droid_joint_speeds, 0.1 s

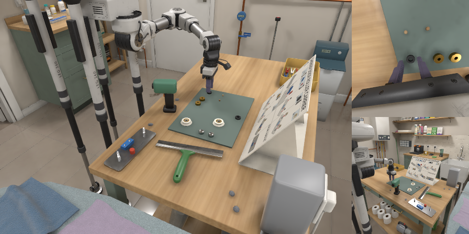R joints -88 92 95 130 92 85 131, 580 145 38, 0 1 -100, 11 -99 -1, 36. Torso joints 663. Base. Camera 964 -861 628, -41 70 -58, 88 48 -3

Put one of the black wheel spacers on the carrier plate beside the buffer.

[0.02, -0.05, 0.11, -0.02, 0.11, -0.05, -0.01, 0.68, 0.000, 0.000, 0.000, 0.00]
